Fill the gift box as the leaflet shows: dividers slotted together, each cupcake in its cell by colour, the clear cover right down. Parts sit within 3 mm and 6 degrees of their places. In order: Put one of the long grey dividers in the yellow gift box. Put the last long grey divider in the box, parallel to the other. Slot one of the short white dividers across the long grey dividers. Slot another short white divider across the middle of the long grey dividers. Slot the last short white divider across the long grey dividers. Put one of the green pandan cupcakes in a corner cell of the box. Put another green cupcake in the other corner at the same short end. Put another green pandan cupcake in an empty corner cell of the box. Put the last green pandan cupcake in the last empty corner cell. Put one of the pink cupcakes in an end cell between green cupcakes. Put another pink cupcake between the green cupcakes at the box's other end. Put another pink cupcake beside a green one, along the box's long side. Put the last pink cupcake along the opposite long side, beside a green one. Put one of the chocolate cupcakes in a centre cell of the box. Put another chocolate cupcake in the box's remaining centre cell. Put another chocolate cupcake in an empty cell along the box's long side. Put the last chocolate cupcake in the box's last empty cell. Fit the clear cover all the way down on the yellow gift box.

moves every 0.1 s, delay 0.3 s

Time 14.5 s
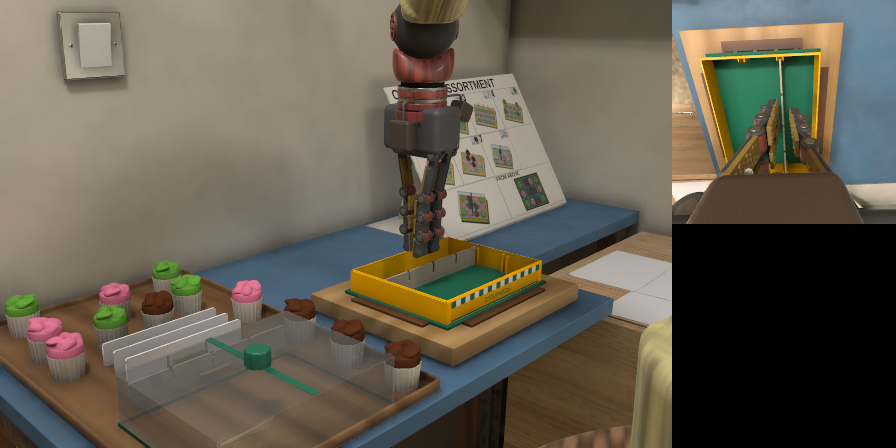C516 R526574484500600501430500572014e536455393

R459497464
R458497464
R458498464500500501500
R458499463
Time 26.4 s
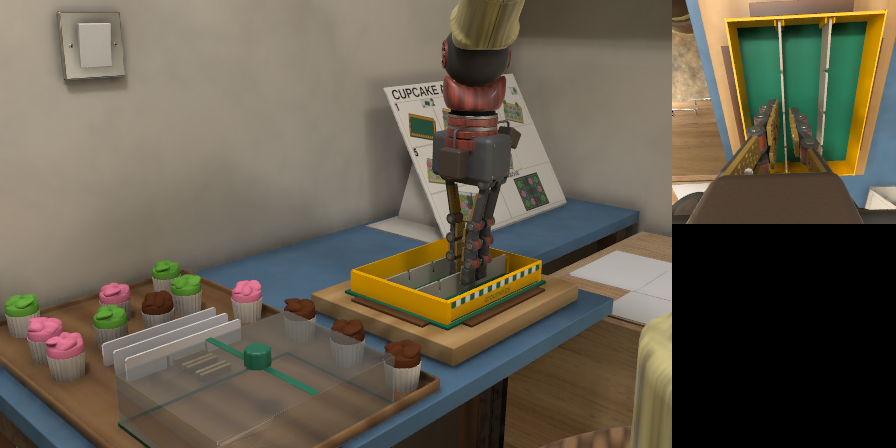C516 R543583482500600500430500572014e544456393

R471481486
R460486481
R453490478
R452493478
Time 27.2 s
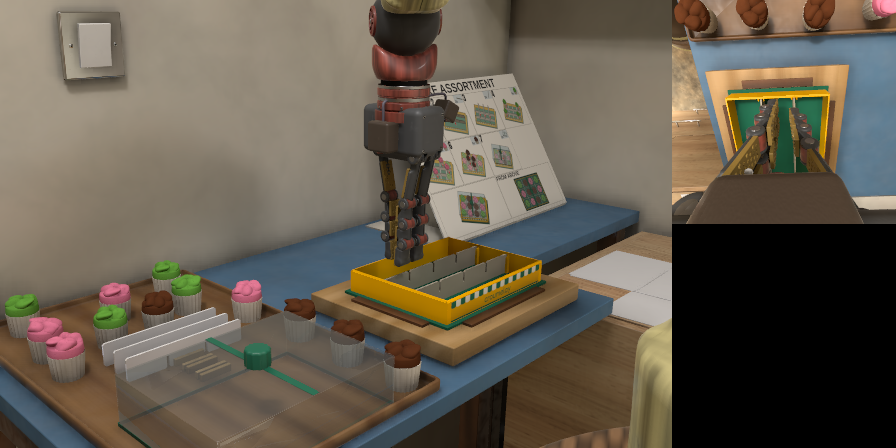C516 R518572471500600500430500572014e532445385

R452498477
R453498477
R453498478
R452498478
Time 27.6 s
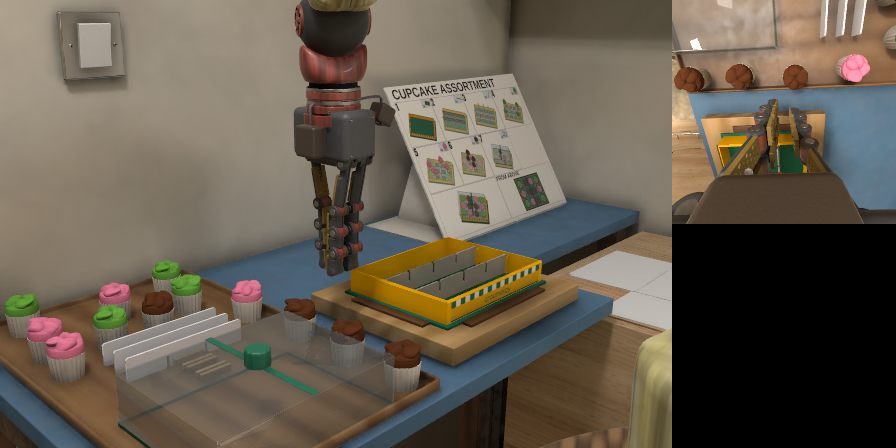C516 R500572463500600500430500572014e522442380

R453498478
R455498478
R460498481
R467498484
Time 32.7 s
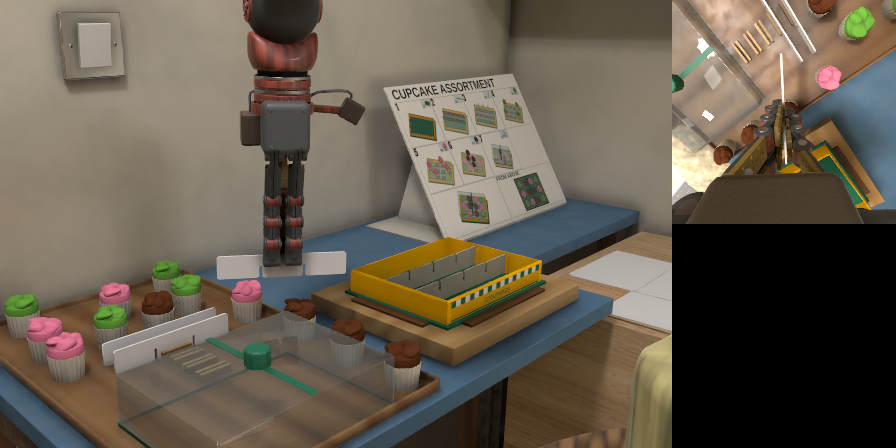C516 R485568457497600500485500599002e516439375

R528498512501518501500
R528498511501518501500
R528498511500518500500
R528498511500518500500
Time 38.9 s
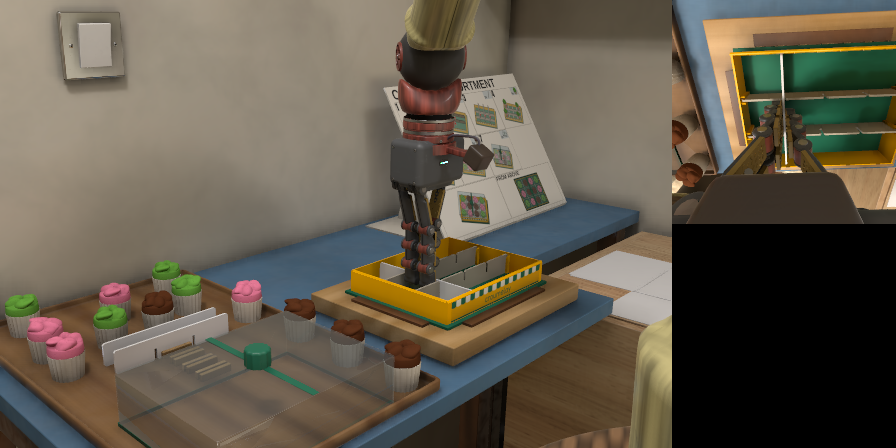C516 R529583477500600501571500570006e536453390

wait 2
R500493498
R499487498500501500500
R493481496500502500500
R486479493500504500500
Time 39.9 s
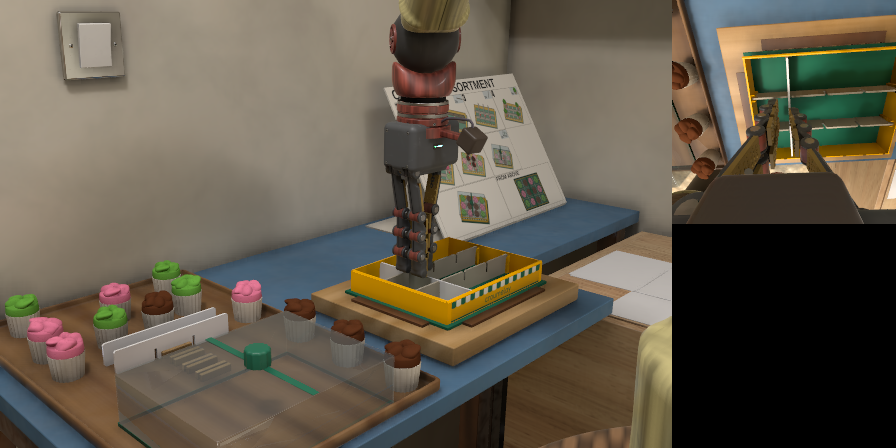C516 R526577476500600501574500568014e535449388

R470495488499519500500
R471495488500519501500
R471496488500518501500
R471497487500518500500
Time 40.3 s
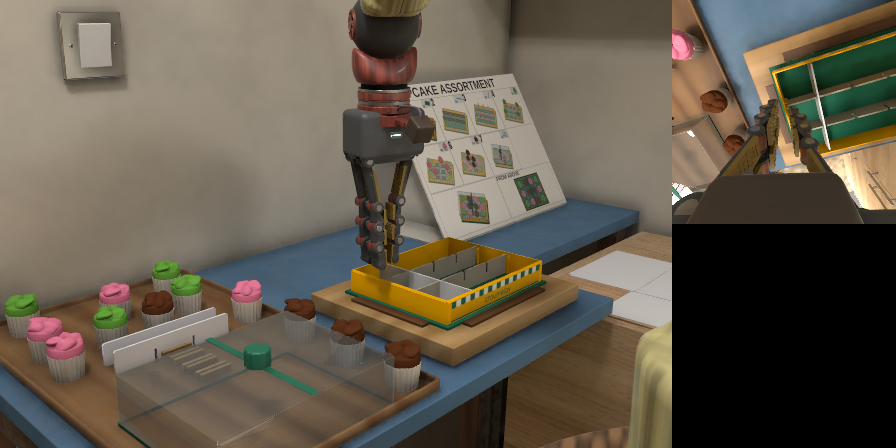C516 R513573471500600501589499546014e528445384

R470498487500519500500
R470498487500519501500
R471498488500519501500
R471498488500519500500
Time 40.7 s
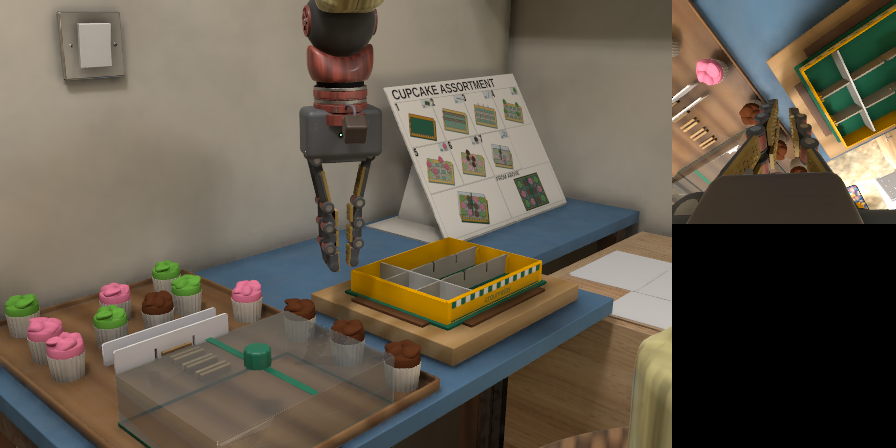C516 R502572467500600501597500523014e522444381

R470498487500518500500
R470498487500518501500
R471498488500519501500
R471498488500519501500
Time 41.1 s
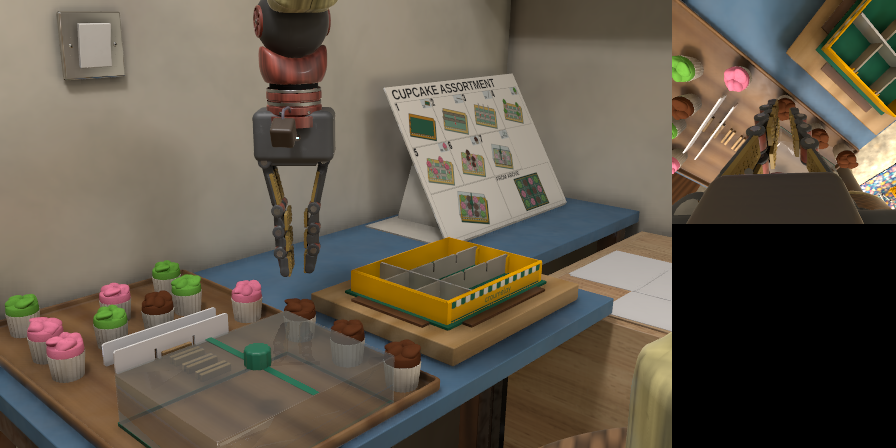C516 R488572462500600501600500494014e515444379

R471498488500519500500
R470498487500519500500
R470498487500518501500
R472498488500518501500
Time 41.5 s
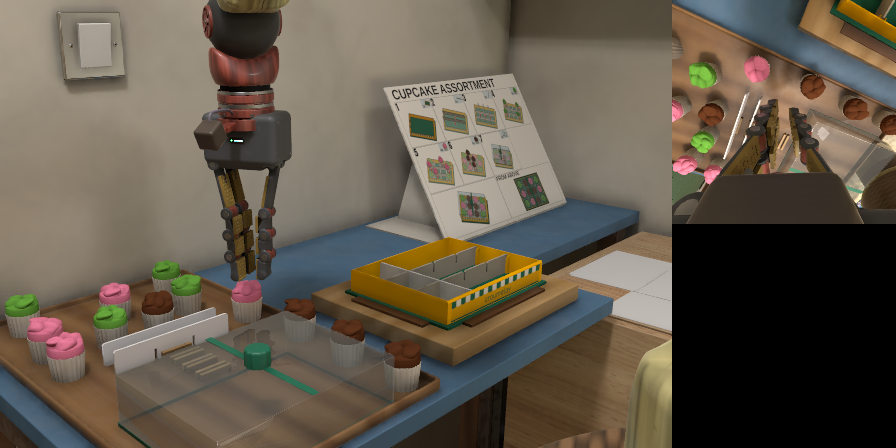C516 R473572456500600500593500463014e509444377

R476498489500516501500
R479498491500513500500
R483497492500508500500
R487497494
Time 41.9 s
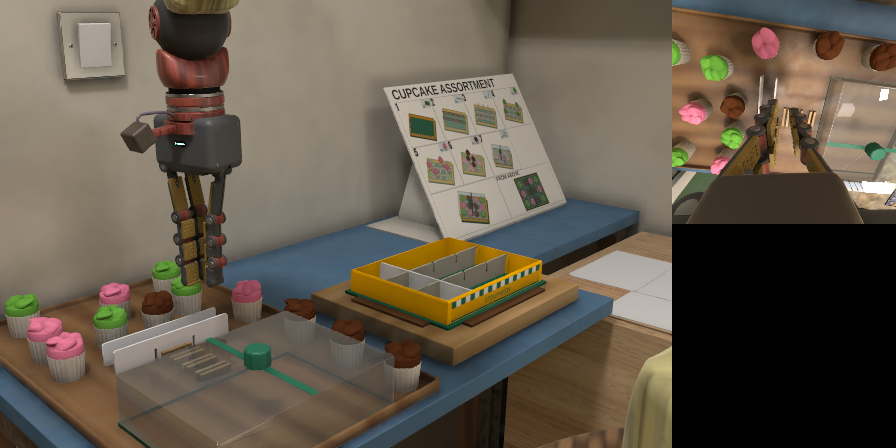C516 R460572451500600500579500439014e502445374

R493498496500501501500
hold
hold
hold
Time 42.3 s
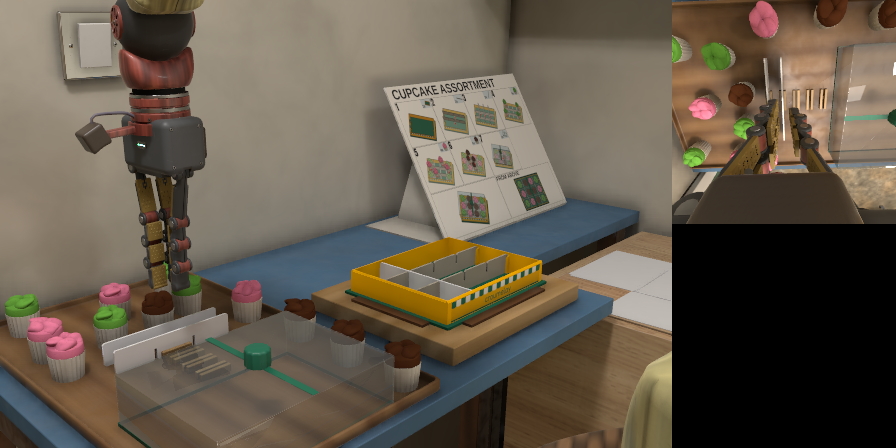C516 R452572448501600500570500429014e498446373

R501505500
R500514501
R500522501
R500525501
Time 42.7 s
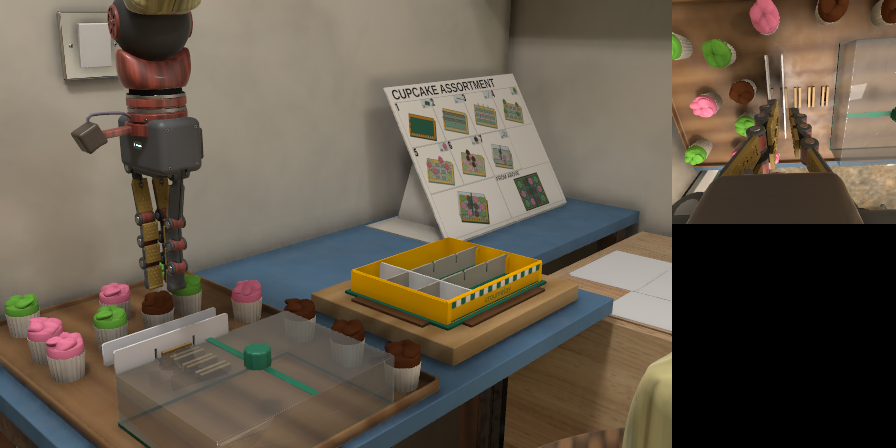C516 R452572448500600500570500429014e498446373

R501524499
R501519498
R501513498
R501509498
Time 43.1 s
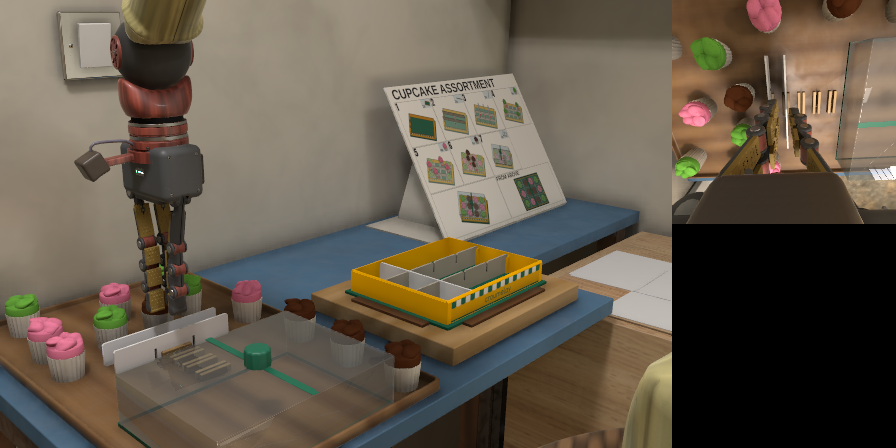C516 R451580449500600499570500429014e496452376

R501504499
hold
hold
R500498498500500500486
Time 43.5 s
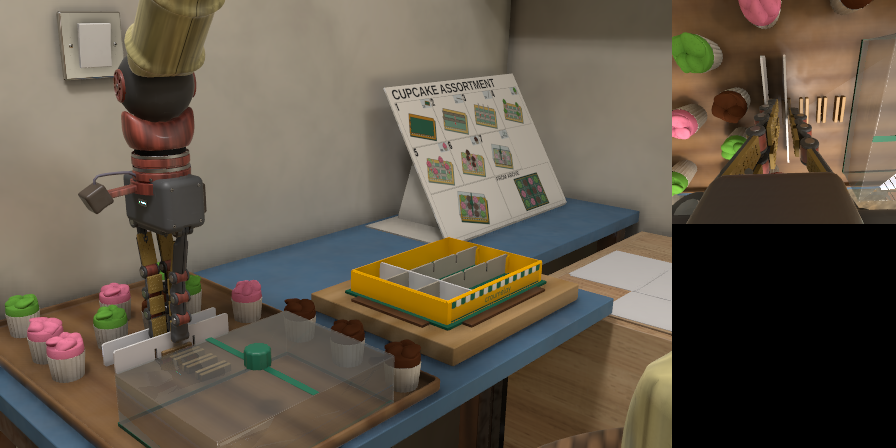C516 R452589449500600500570500429014e495456378

hold
hold
R501498499
hold
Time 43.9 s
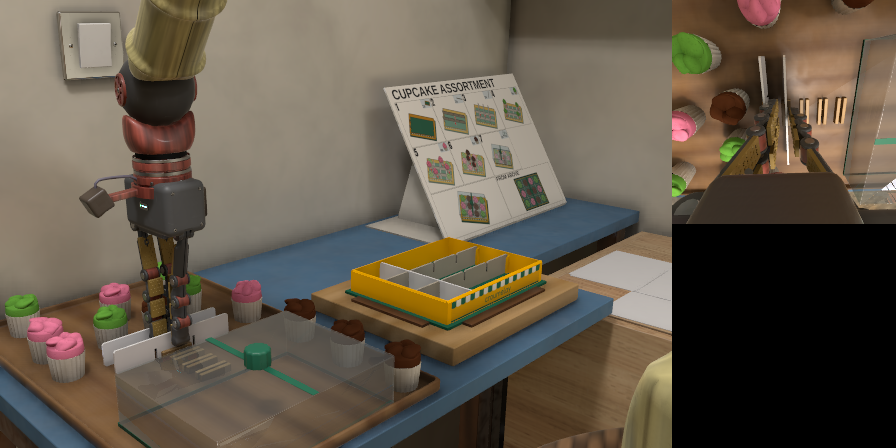C516 R452590449500600500570500429014e495456378

hold
hold
hold
hold
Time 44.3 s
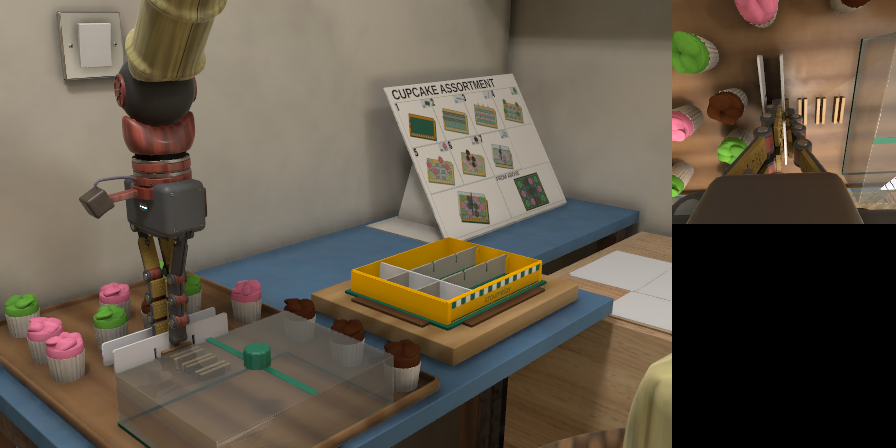C516 R452590449500600499570499429002e495456378

hold
R500492500
R500486500
R501478501
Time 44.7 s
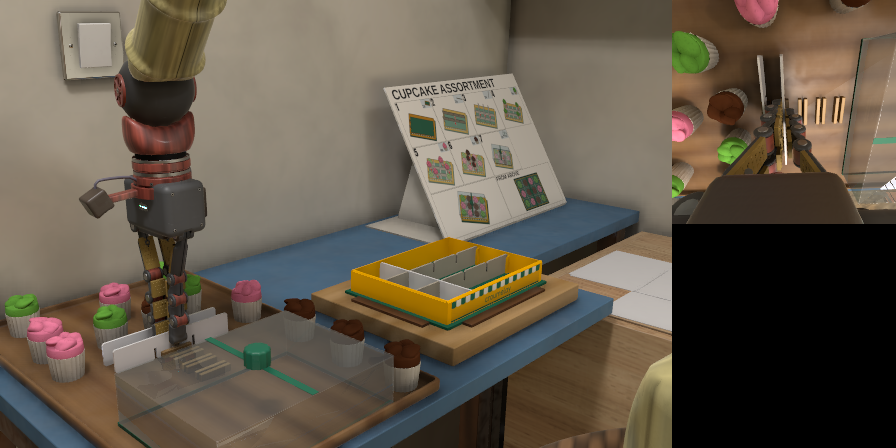C516 R452590449500600499570499429002e495456378

R505473502501499501500
R515468505500495500500
R525467508500490499500
R530472511500486499500
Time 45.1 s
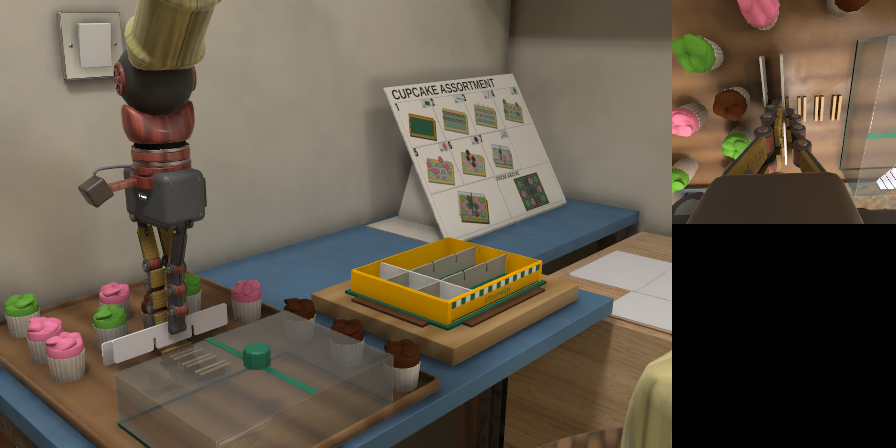C516 R452585449500600500570500429002e496453377

R532480513500484500500
R533488513500482499500
R533491513501481499500
R533493513501482499500
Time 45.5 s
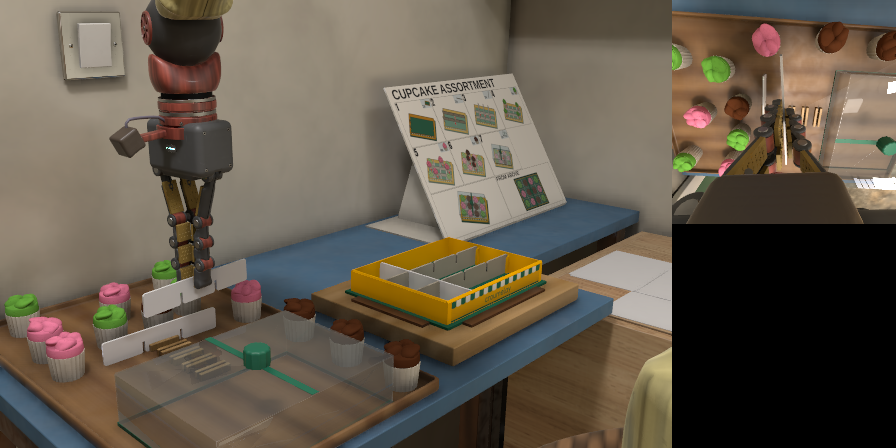C516 R461573453500600501579500439002e502445375

R534495513501482500500
R534496513501482500500
R534497512501482499500
R533497512501482499500
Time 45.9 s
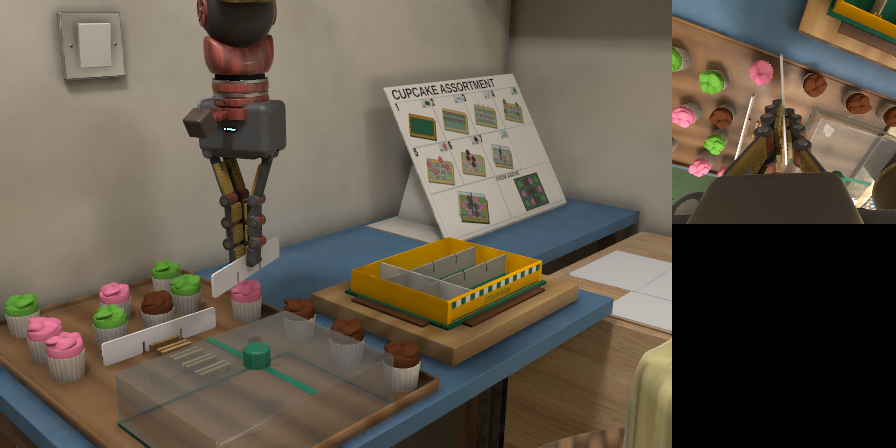C516 R475569459500600501593500462002e510443377

R533498513501482499500
R533498513501482500500
R533498512501482500500
R534498512501482500500
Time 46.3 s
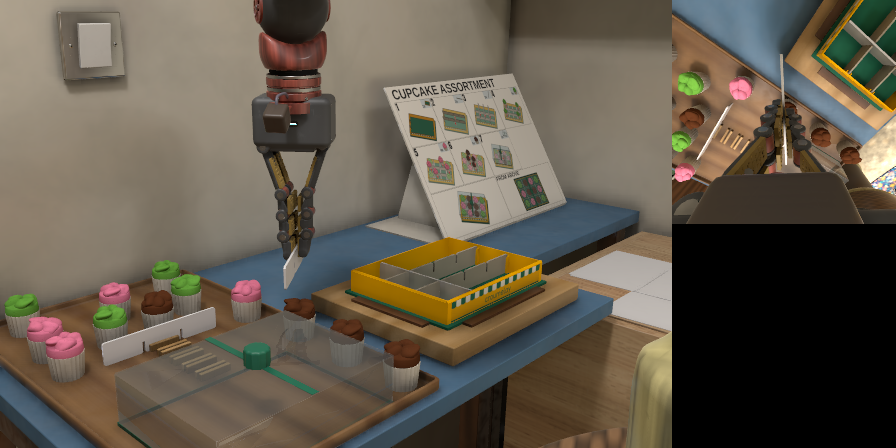C516 R490569466500600502599500489002e517443379

R534499512501481500500
R533499513501481500500
R533498513501482500500
R533498513501482500500
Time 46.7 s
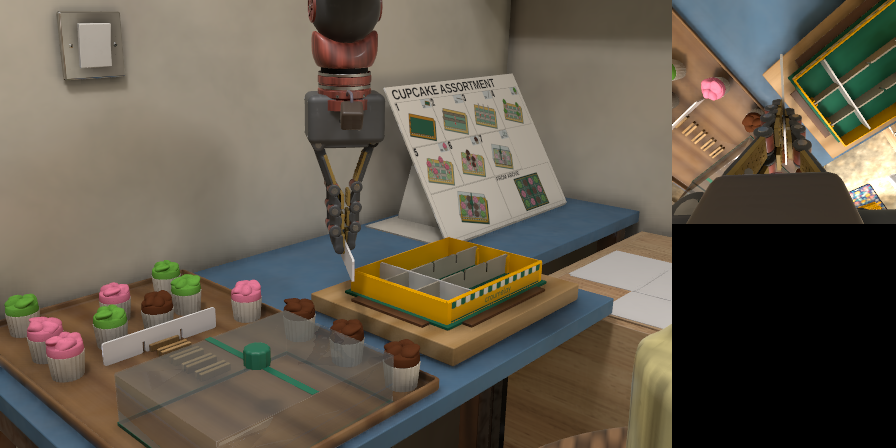C516 R504569472499600503599500517002e525444382

R533499512501482500500
R533499512501482500500
R532499512501483500500
R528500510501485500500
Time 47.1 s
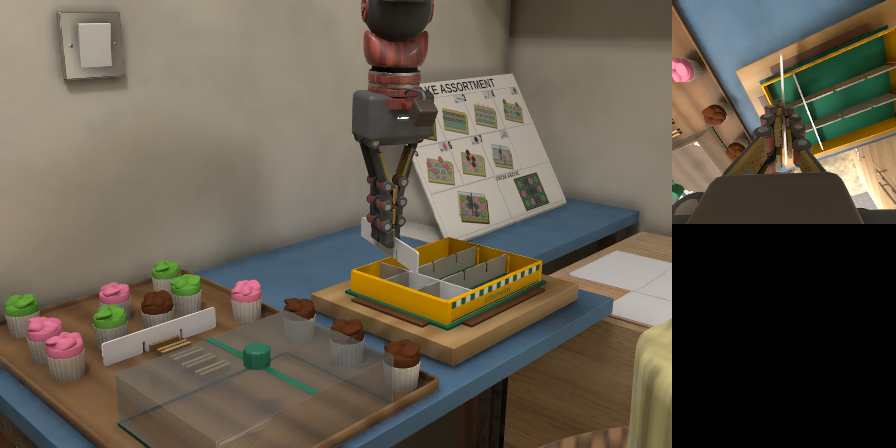C516 R519569478497600504590501544002e532446386

R524501508501488500500
R518502506501493500500
R513503504
R507502502
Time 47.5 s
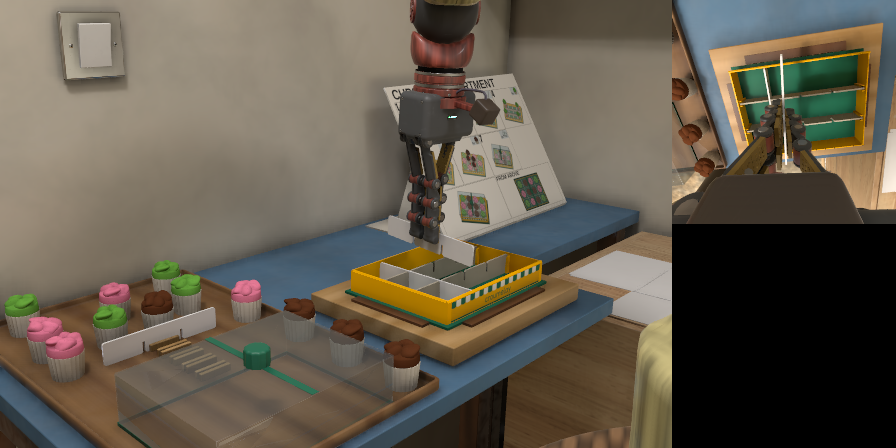C516 R531569483496600504578501563002e539449389

hold
hold
hold
hold
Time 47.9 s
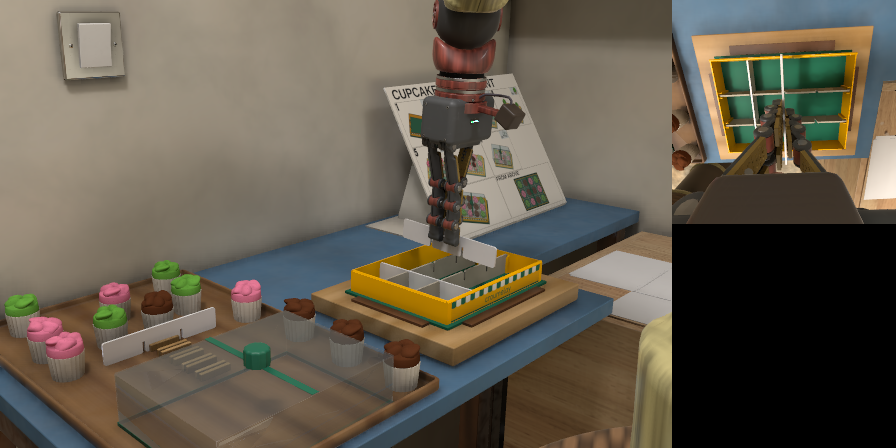C516 R538571486496600504572501570002e542452391

hold
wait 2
R501500498
R501502498
R501503498
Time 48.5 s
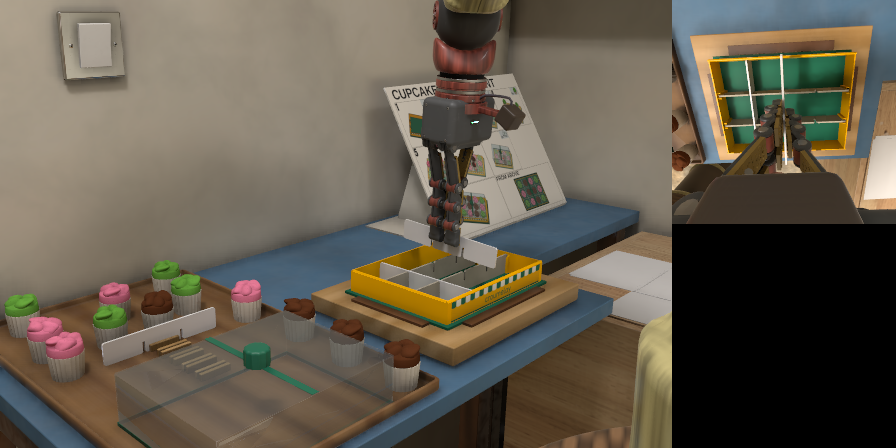C516 R538571486496600504572500570002e542452391

R500503499
R500503499
R500503498
R501503498
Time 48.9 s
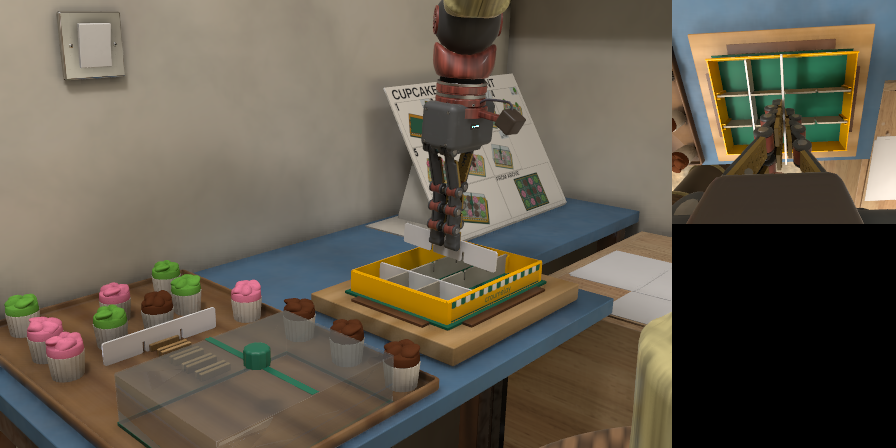C516 R538573486496600504572500570002e542453391

R502502497
R503501496
hold
R502499497
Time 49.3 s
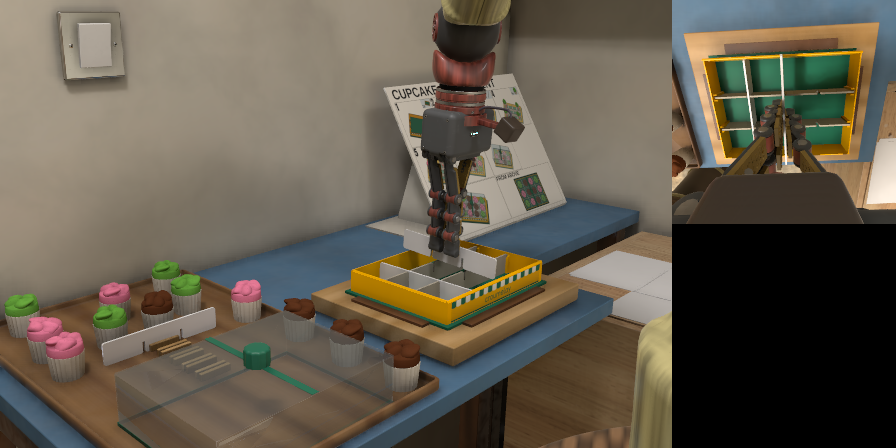C516 R538575486496600504572500570002e542454392

R501500498499500499500
R501501498498499498500
R501502498498499498500
R501502498498500498500
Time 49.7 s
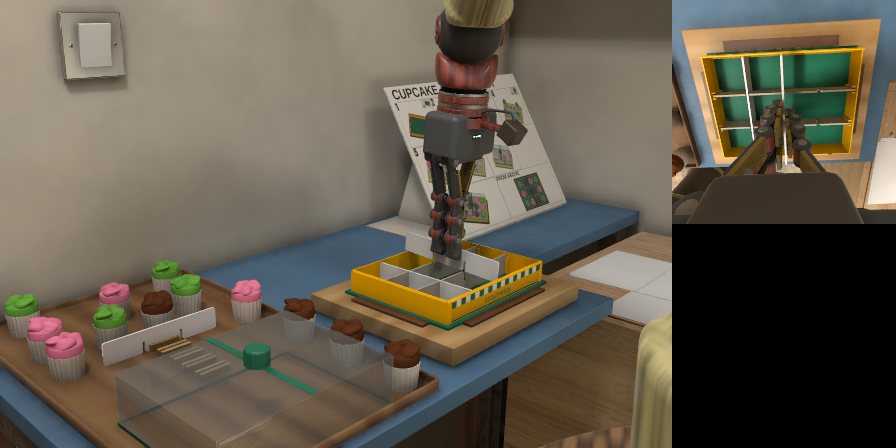C516 R539576486496600504572500570002e543454392

R501502498
R500503498499500499500
R500504499499500499500
R500504499
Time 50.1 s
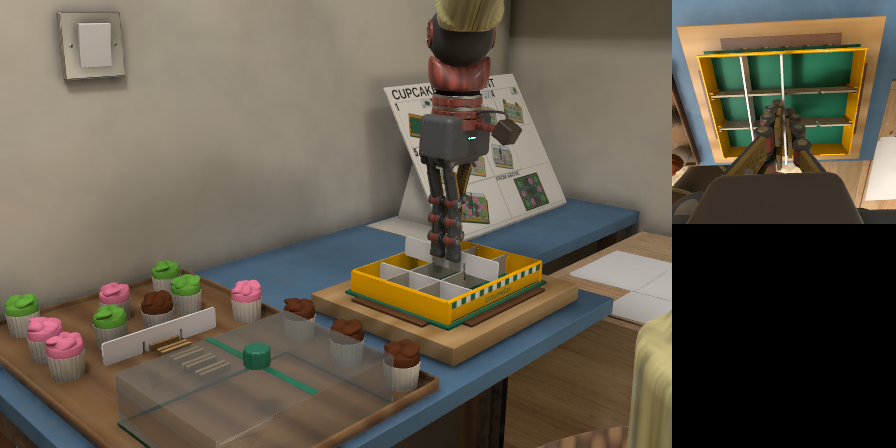C516 R538577486499600501571500570002e542456393

R500505499
R500504498
R500503498
R500503499
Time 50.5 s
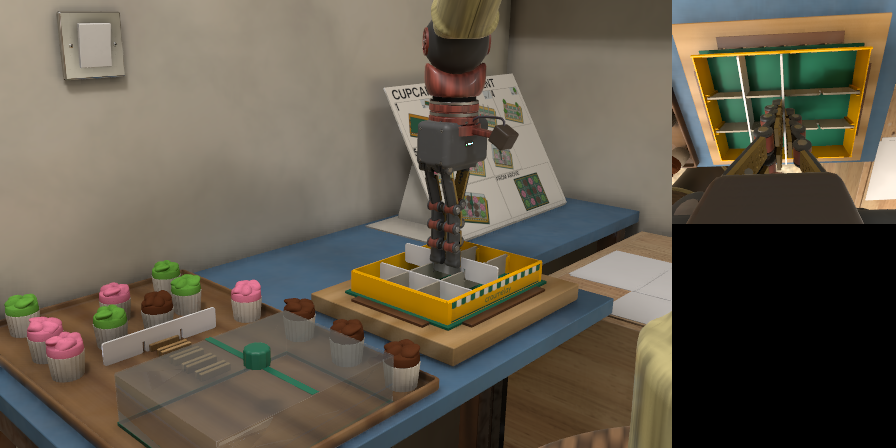C516 R538579486500600499571500570002e541458394

R500503499
R500503499
R500503499
R500503498
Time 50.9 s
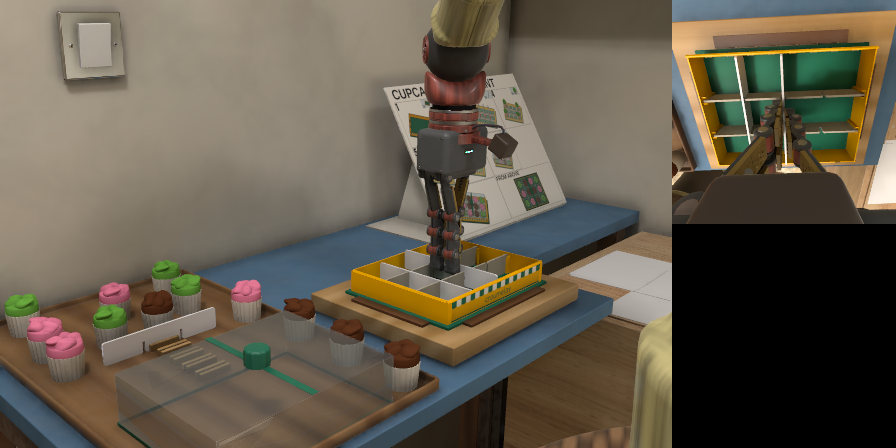C516 R538582486500600499571500570002e541459395

R501501498
hold
hold
R500498499
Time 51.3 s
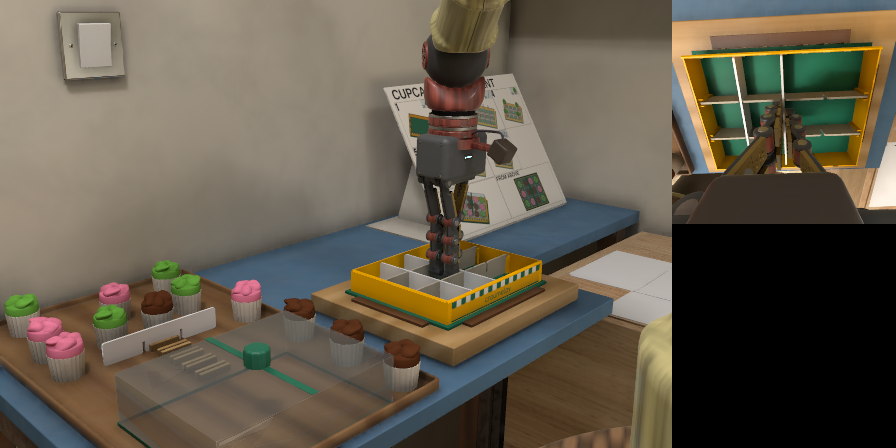C516 R538583486500600500571500570002e541461396

hold
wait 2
R501498498500500500510
R501498498500500500508
hold
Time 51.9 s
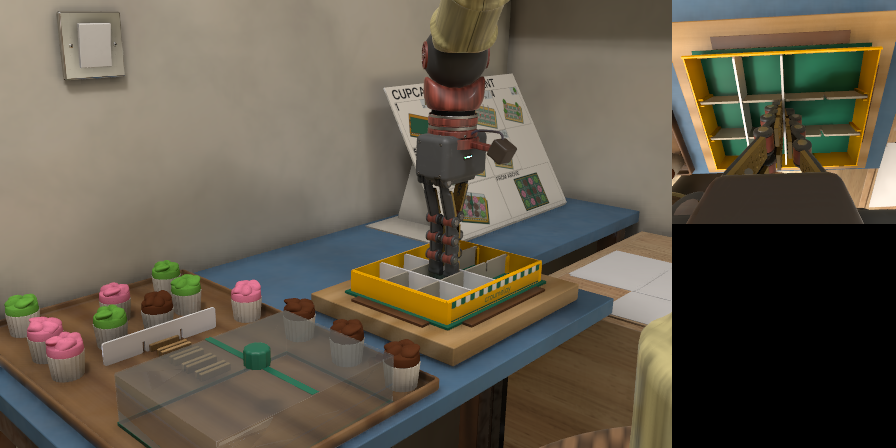C516 R538583486500600500571500570002e541461396

hold
hold
hold
hold
hold
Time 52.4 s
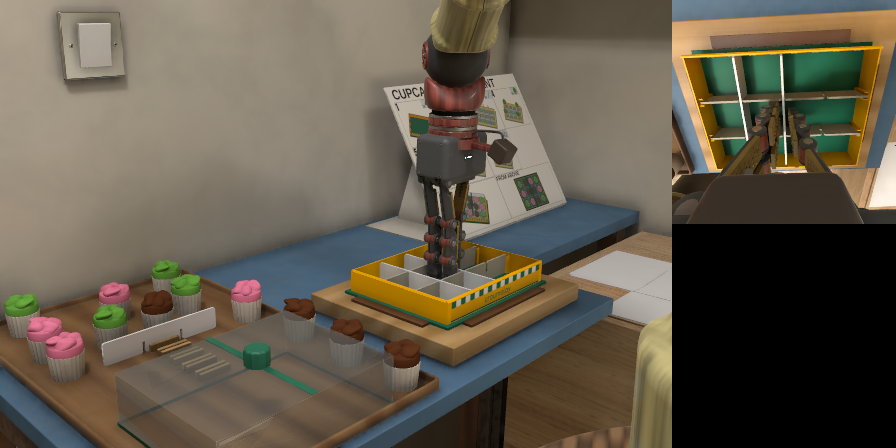C516 R538583486500600500571500570014e541461396

R500493498
R499487498
R493481496500501500500
R485478493500504500500
R475481490500510500500
R468486487500515500500
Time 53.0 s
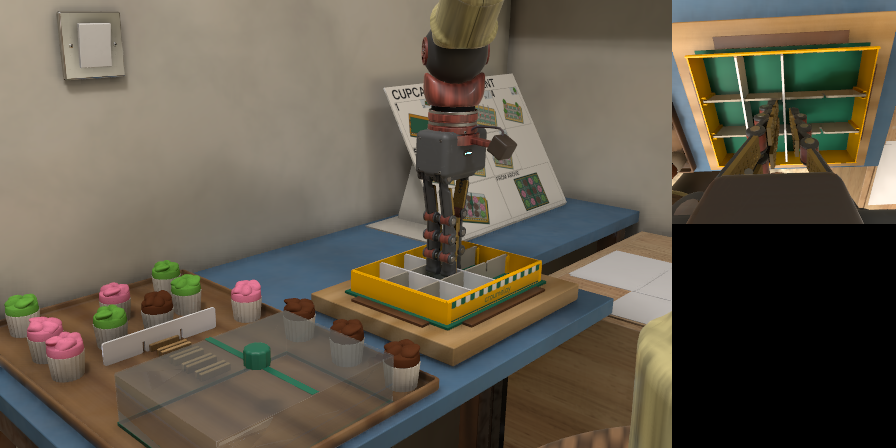C516 R538581486500600500571500570014e541459395

R465491486500518500500
R465493486500519500500
R465496485500519500500
R465496486500519500500
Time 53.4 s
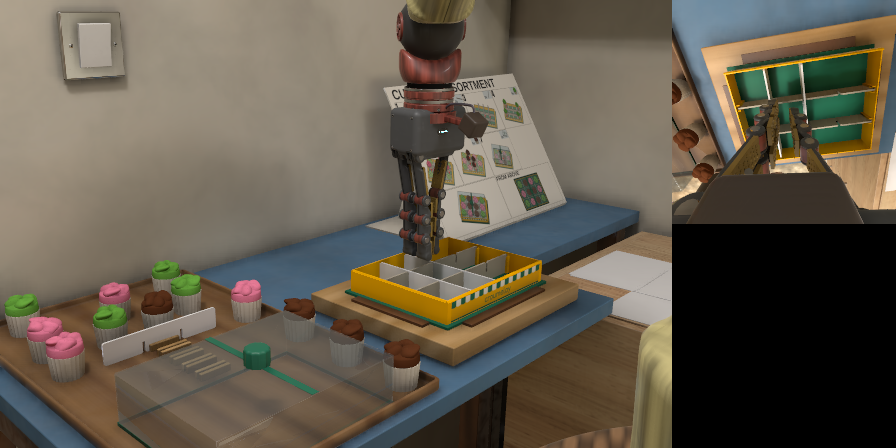C516 R530574483500600500578500562014e536453391

R465497486500519500500
R465498486500519501500
R465497486500519501500
R465497486500519501500
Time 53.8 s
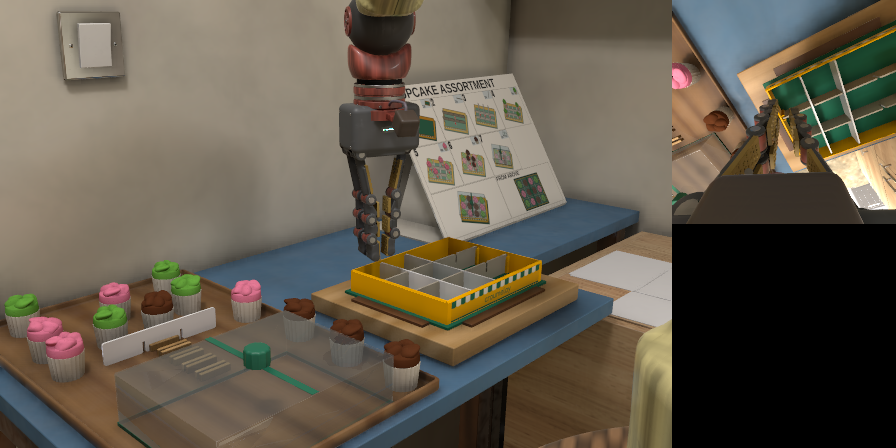C516 R512573477501600500594499534014e528450387

R465498486500519500500
R465499486500519500500
R464499486500518501500
R465498485500518501500
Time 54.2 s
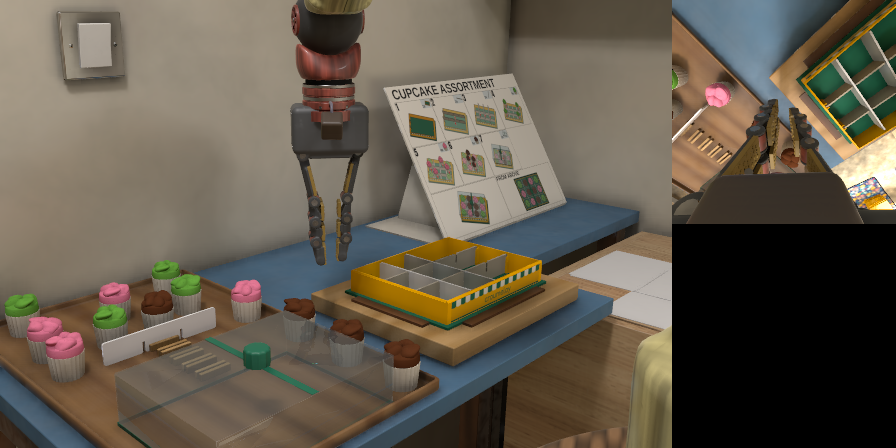C516 R496572471500600500600500506014e520448384

R465497486500519500500
R465498486500519500500
R465499486500519501500
R465498486500519501500
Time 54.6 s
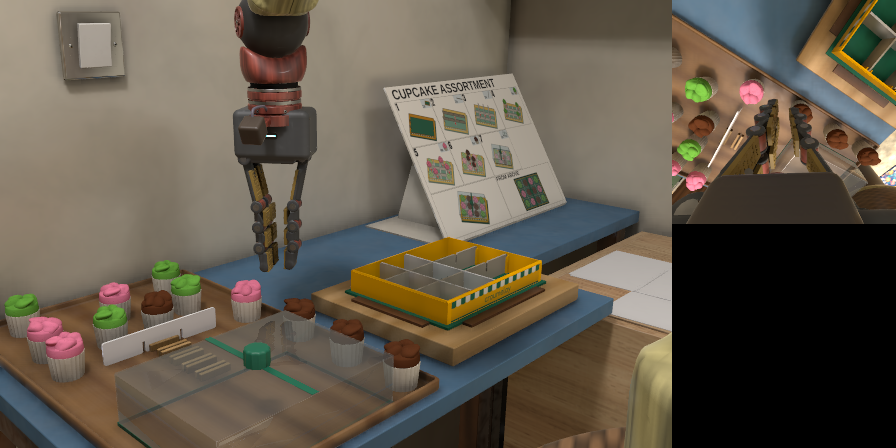C516 R480573466500600500597500478014e512448381

R465497486500519501500
R466498486500518500500
R470498488500516500500
R475498490500513501500
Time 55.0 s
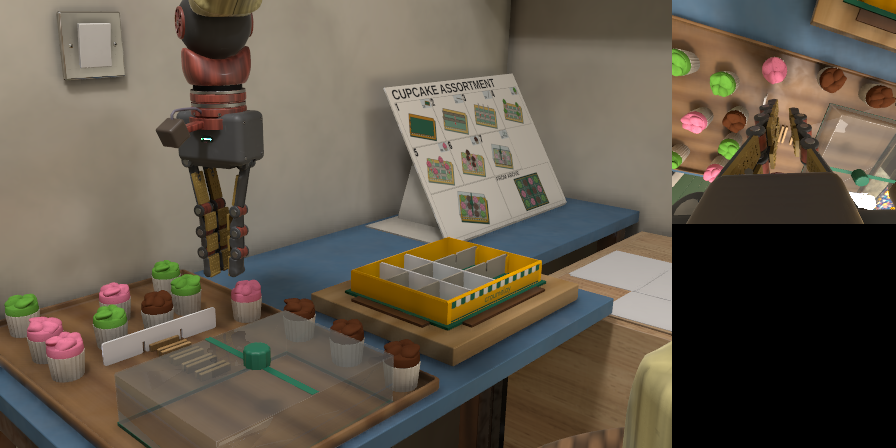C516 R465572460500600500587500450014e504449379

R481498492500508501500
R486498493
R492497496
hold
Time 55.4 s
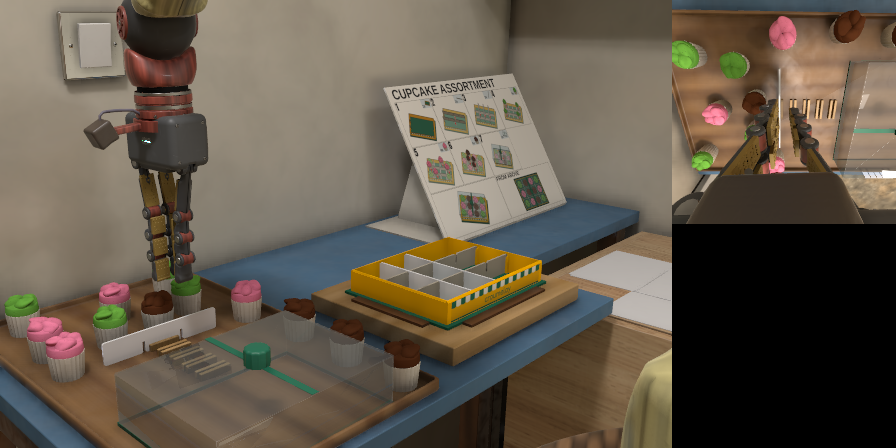C516 R451573455500600500572499431014e497450377

hold
hold
hold
R500506497
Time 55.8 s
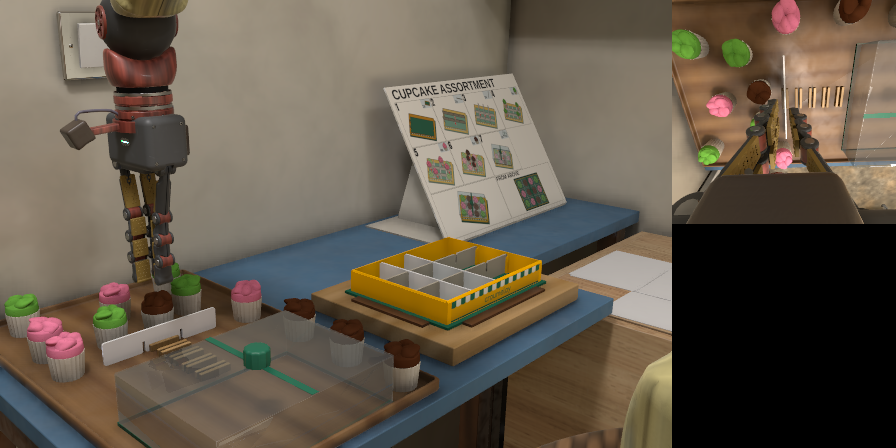C516 R447572454500600500571500429014e495451376

R501514496501501500500
R501522496
R500524498
R501524498
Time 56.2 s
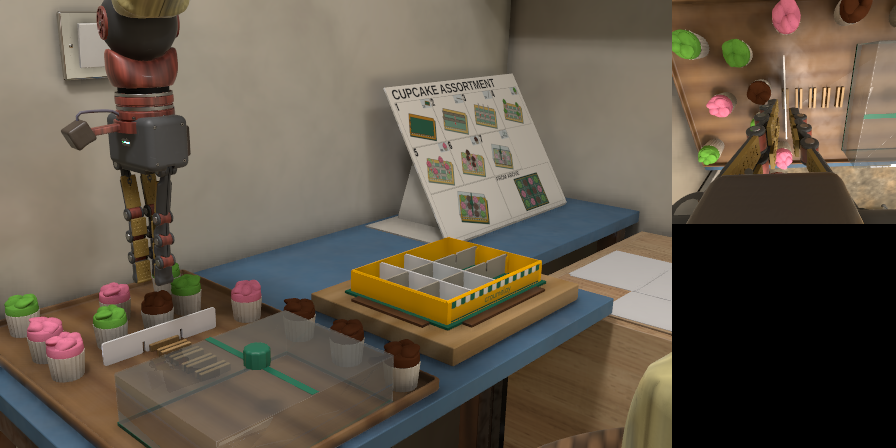C516 R447573454500600500571500429014e495451376

R501520498
R501514498
R501509498
R501503499
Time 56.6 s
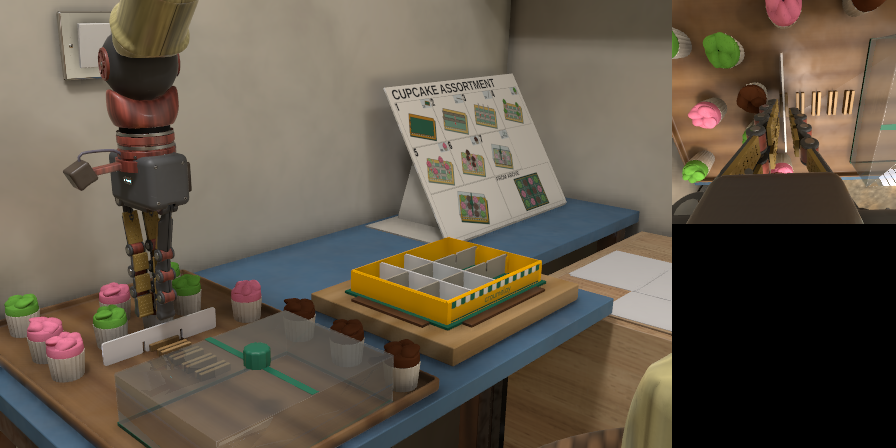C516 R447583453500600500570500428014e493457378

hold
hold
R500498499500500500486
hold
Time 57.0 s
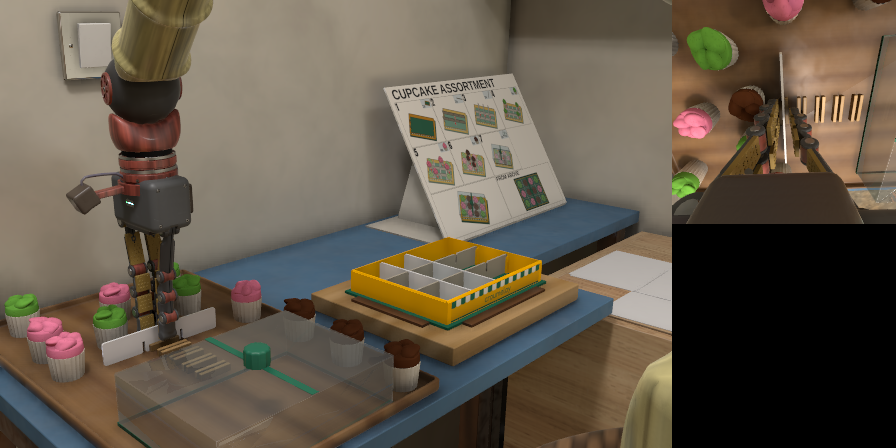C516 R447589453500600500570500429014e493460379

hold
hold
R501498498
hold
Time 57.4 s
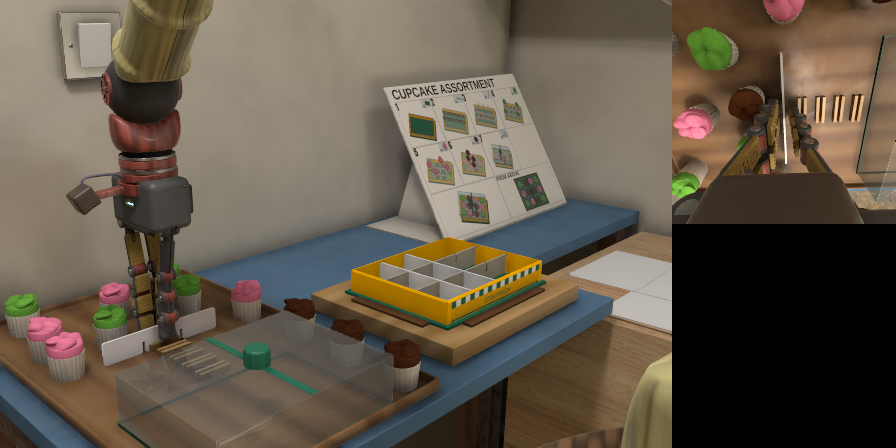C516 R447590453500600500570500429012e493460379

hold
hold
hold
hold
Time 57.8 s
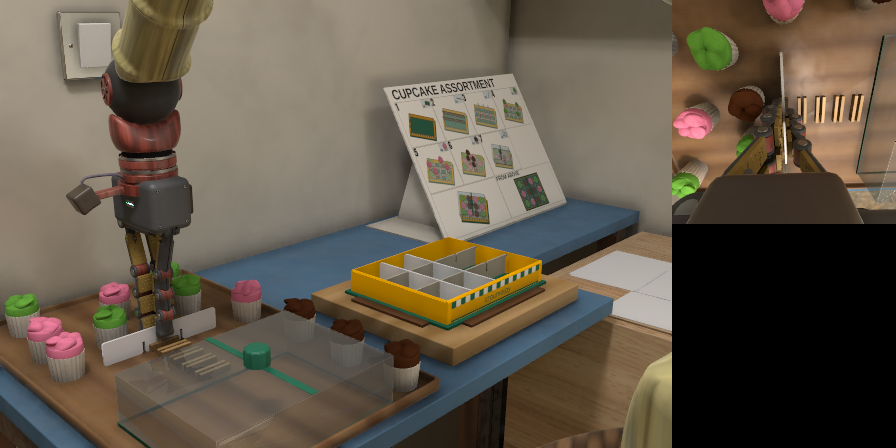C516 R447590453500600500570500429002e493460379

R501492499
R501486499
R502479499
R506474500
R516468505500496500500
R527465510500491500500
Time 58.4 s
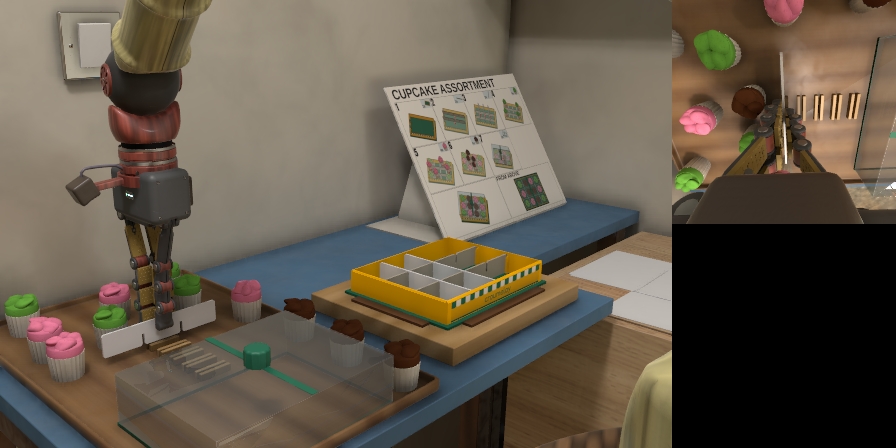C516 R447586453500600500570500429002e493458379

R535471513500486500500
R538481514500483499500
R539488515500482499500
R539492515501482499500
